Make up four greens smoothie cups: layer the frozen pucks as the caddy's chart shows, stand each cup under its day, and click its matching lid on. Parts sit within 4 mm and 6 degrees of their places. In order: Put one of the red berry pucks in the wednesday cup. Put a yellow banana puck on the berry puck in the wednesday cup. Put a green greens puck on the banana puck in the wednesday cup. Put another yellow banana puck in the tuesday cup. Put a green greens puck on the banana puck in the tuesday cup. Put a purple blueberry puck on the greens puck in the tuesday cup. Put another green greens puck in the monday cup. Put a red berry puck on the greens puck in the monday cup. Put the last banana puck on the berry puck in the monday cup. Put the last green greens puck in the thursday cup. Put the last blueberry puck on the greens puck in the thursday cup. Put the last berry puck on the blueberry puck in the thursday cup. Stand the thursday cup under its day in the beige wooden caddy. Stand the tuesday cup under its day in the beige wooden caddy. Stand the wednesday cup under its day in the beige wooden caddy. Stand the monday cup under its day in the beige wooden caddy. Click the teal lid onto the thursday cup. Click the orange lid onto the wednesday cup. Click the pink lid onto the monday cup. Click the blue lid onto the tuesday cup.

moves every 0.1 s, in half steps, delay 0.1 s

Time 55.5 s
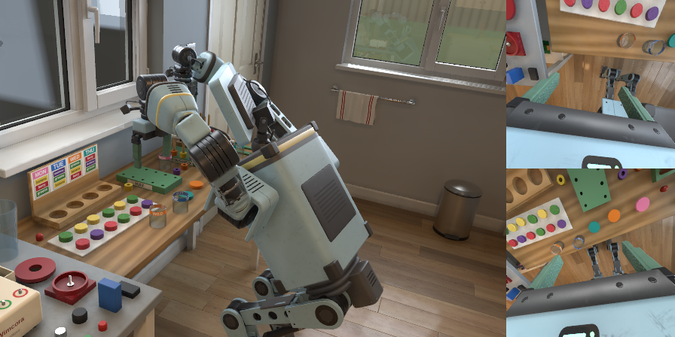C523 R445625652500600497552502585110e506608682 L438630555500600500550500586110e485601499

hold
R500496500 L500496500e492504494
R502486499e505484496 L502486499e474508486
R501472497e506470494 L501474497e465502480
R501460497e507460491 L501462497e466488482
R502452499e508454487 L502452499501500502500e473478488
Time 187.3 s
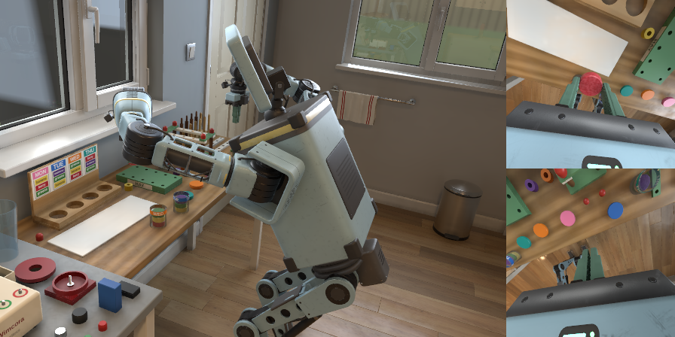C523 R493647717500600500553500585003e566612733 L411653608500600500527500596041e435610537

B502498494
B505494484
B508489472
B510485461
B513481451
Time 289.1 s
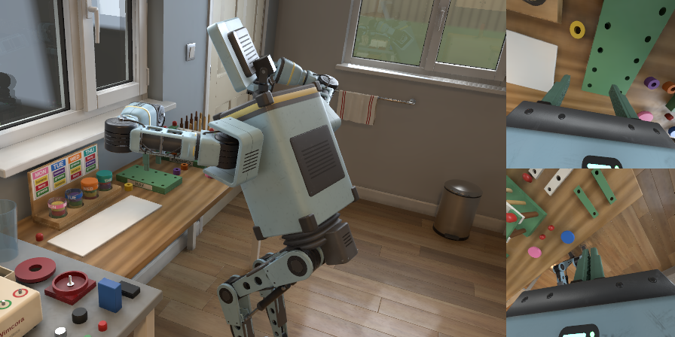C523 R517647767500600500574500567003e591612763 L419683665500600500536500593073e406624593

L582516564e512504583
L582516564e517508583
L585522561499500498500e520514582
L582512564e527508584
L583518562e534510585
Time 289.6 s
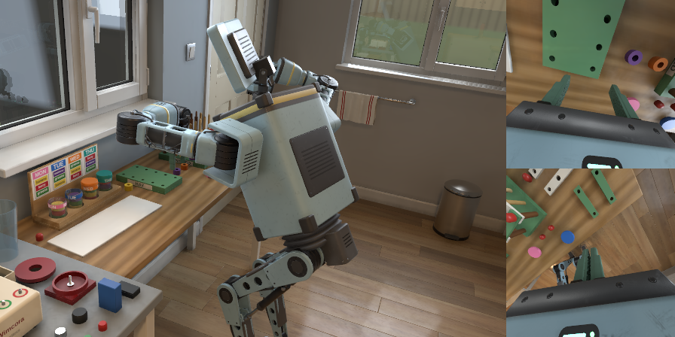C523 R517647767500600500574500567003e591612762 L439687681500600500536500593073e410625611

L584516564e541510585
L584518564e546508583
L580520559
L573516557
L561516546
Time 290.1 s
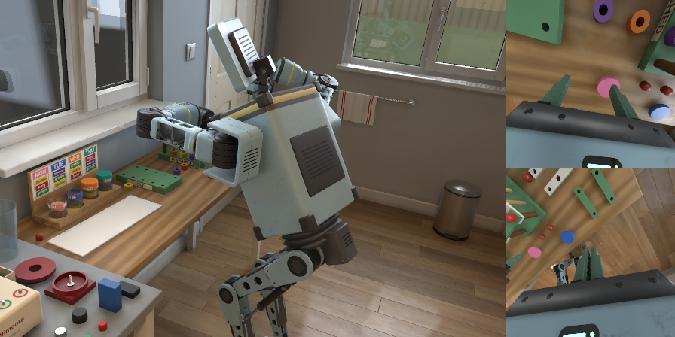C523 R517647767500600500574500567003e591612762 L461692698499600500536501593073e421628633

L546514535501500497500
L529510522
L517506513
L508502506
L503502503
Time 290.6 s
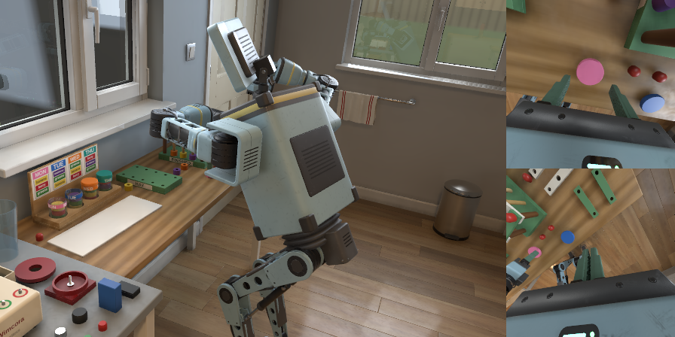C523 R517647767500600500574500567003e591612762 L472695706500600500536500593073e430631643

hold
hold
hold
L497506499
L493514498
L487526498
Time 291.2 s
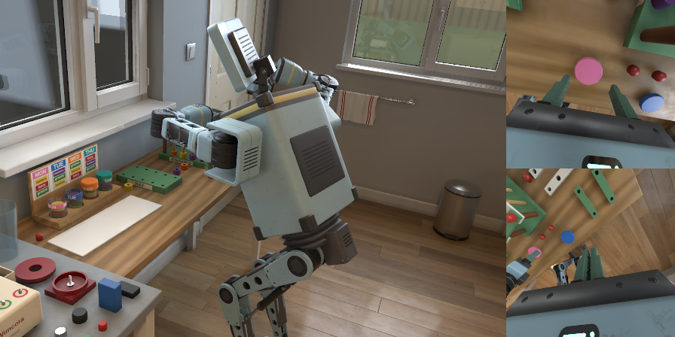C523 R517647767500600500574500567003e591612762 L472696707500600500536500593073e430632643

L485532499
L491536499
L497536499
L500526500
L500514500
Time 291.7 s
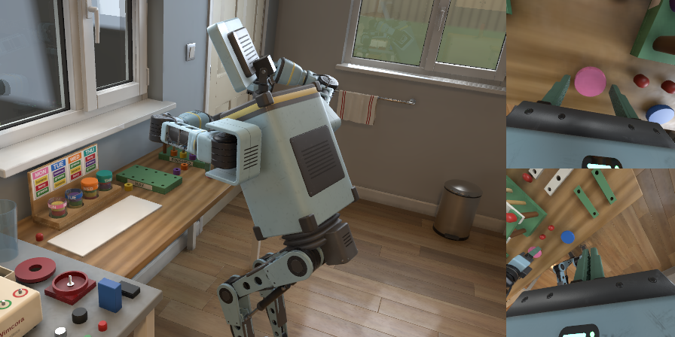C523 R517647767500600500574500567003e591612762 L469704706500600500536500593073e429636643

L500506500
hold
hold
L500500500500500500478
hold
hold
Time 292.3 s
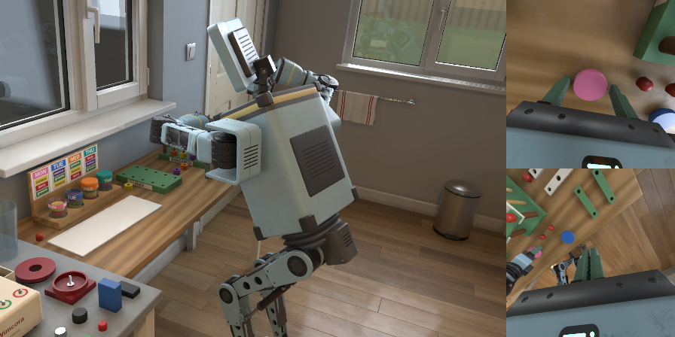C523 R517647767500600500574500567003e591612762 L469706706500600500536500593065e430637643

hold
hold
L500500500500500500493
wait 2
L500480500
L497460497
L487440488
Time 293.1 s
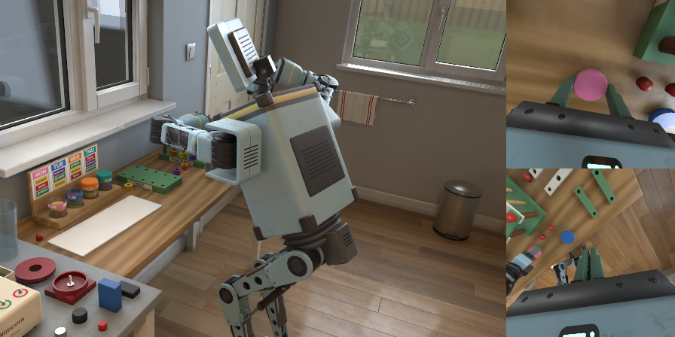C523 R517647767500600500574500567003e591612762 L469703706500600500536500593058e429635642

L472434474
L449444452
L432464433
L422476424498500501500
L422482424e449482410
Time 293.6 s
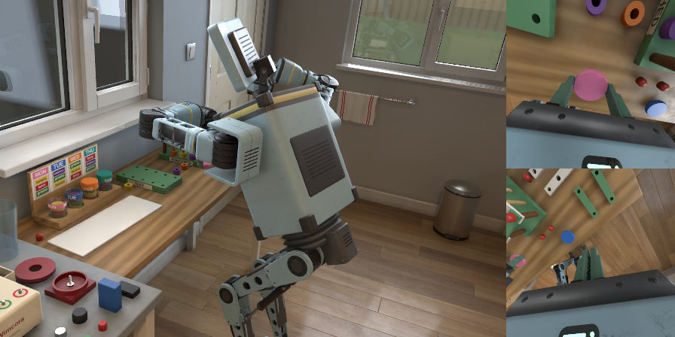C523 R517647767500600500574500567003e591612762 L460690696500600501536499593058e420628631

L422484424e457480409
L422484424
L422482424501500502500
L421484422
L420482422
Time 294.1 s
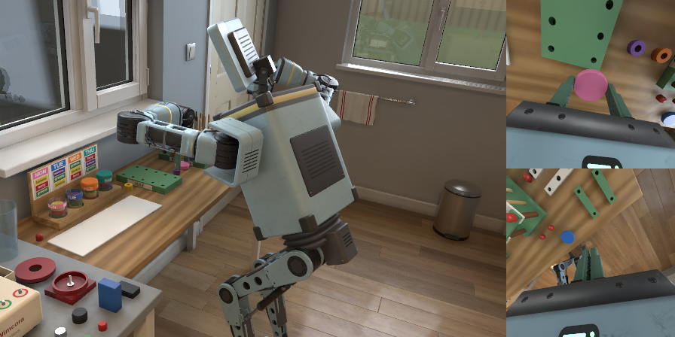C523 R517647767500600500574500567003e591612762 L439686676500600500536499593058e409625606

L420484422498500501500
L422484424e496490406
L422484424e502492410
L421482422e507496413
L421482422498500501500e511500418
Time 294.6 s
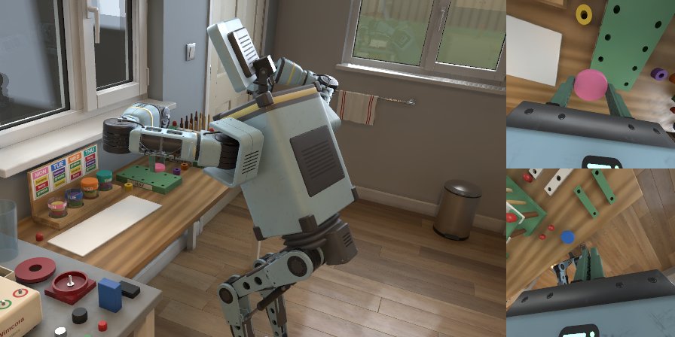C523 R517647767500600500574500567003e591612762 L419681655500600501536499593058e406623579

L421482422e515498423
L421484422e517496428
L421484422
L422482424
L422482424
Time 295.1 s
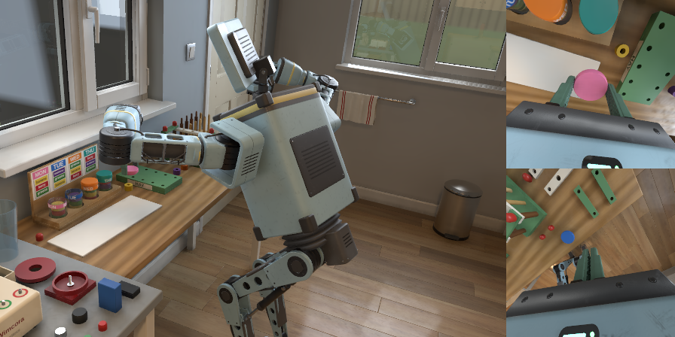C523 R517647767500600500574500567003e591612762 L398676634500600501536499593058e411623558

L422482424
L421482422
L421482422498500501500
L421484422e512496481
L422484424e510494486
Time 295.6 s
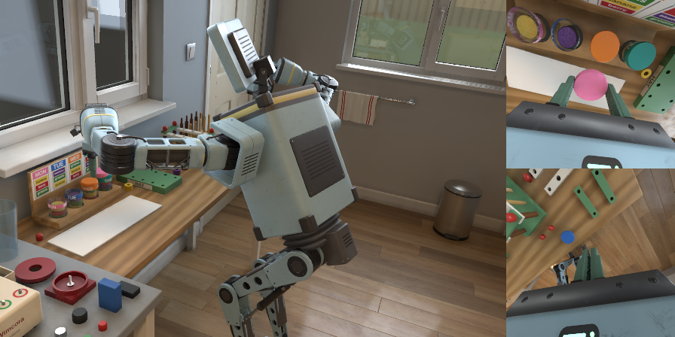C523 R517647767500600500574500567003e591612762 L375671611501600501536499593058e416624546

L424482423e506494492
L424486423e501498497
L429502430499500503500e499500503
L438522439
L461540461
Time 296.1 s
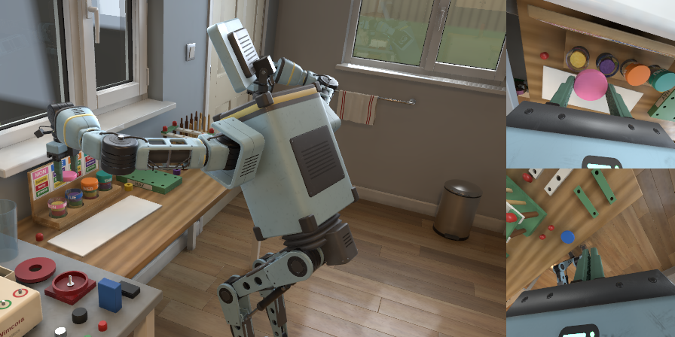C523 R517647767500600500574500567003e591612762 L357668592500600501536499593058e416623545

L481548483
L494540496
L499526498
L502514499
hold
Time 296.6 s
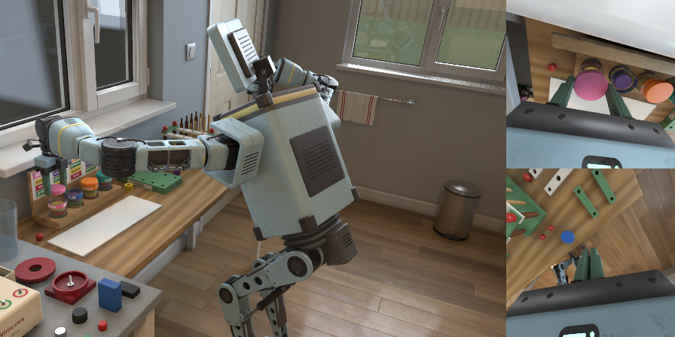C523 R517647767500600500574500567003e591612762 L352678587500600500536500593058e416626545

L501502502
hold
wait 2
L499510503
L499522503
L501528502
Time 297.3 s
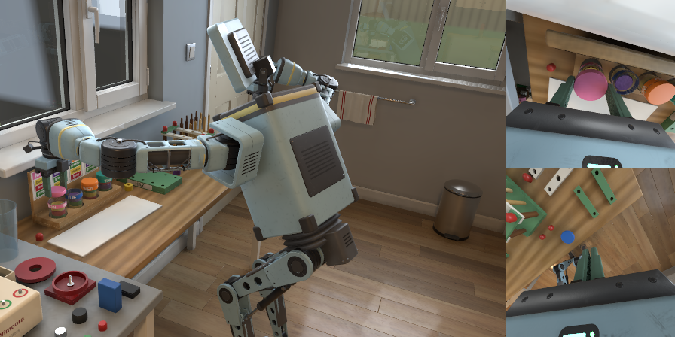C523 R517647767500600500574500567003e591612762 L352680587499600500536500593058e416627546

L500528500
L500520500
L500516500
L500516500
L500518500
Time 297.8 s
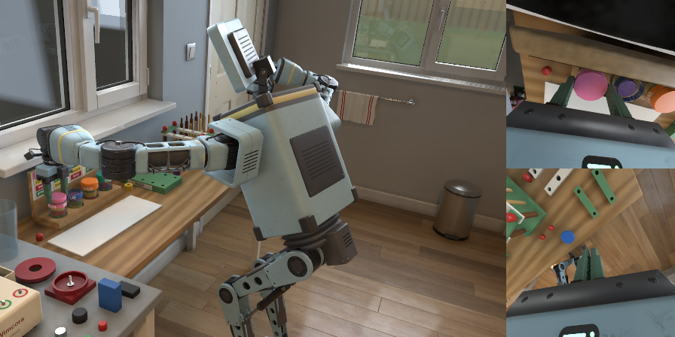C523 R517647767500600500574500567003e591612762 L352686587500600500536500593058e416628546

L500518500500500500500
L498524501
L498528501
L500530500
L500532500
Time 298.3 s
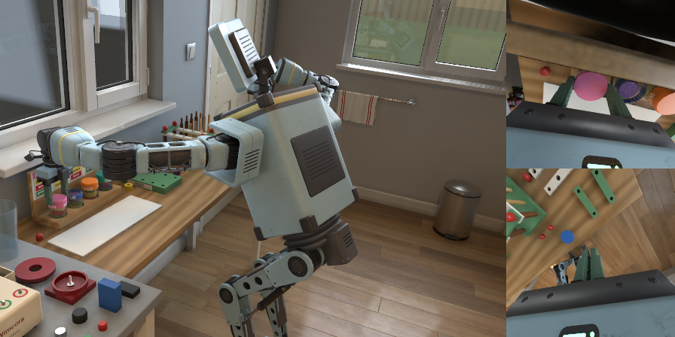C523 R517647767500600500574500567003e591612762 L352687587499600500536500593058e416629546

L500530500
L500518500
L500508500499500498513
L500506500
L498502501
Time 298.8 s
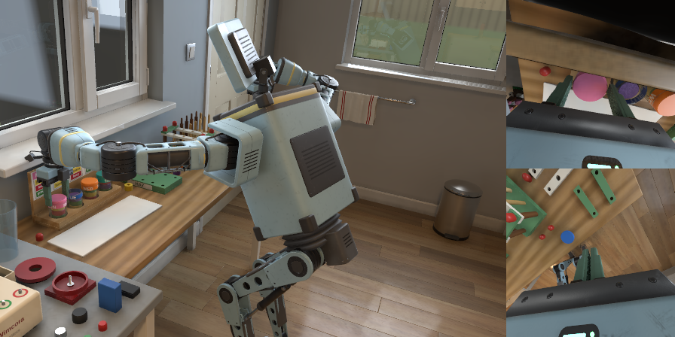C523 R517647767500600500574500567003e591612762 L352688587499600500536500593070e416629546

L500496500
hold
hold
hold
R495516493 L501482502
R488534483500502500540 L503462503
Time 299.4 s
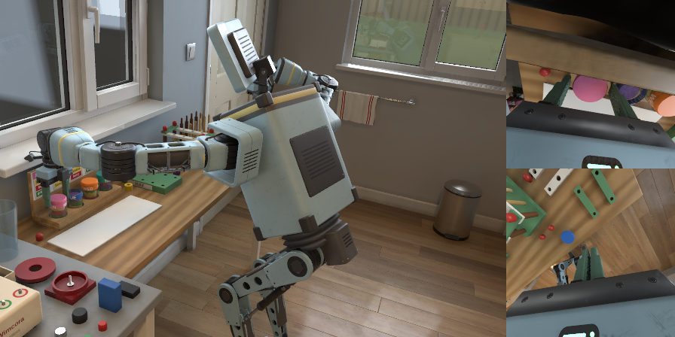C523 R517647767500600500574500567003e591612762 L352687587500600500536500593071e416629546

R482554474500502500540 L511442513500502500500
R477570466500502500540 L523430522e499476498
R473582461500502500540 L539428537500504500500e502474499
R470590458500502500534 L550432552500504500500
R468592456500502500500 L557438558499506498500
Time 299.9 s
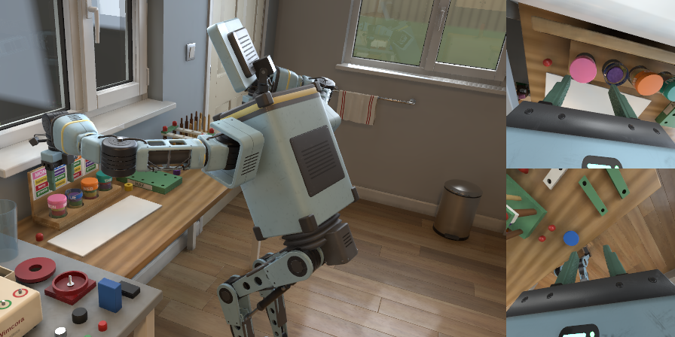C523 R511664759500600500575500566060e586616765 L358671593499600500538500592071e416623545

R468592456e461508510 L560438562499506498500
R470588458500504500500 L560438562500506500500
R473582461 L560438562500506500500
R479568469 L560440562502506499500
R484552478 L559442560501506497500
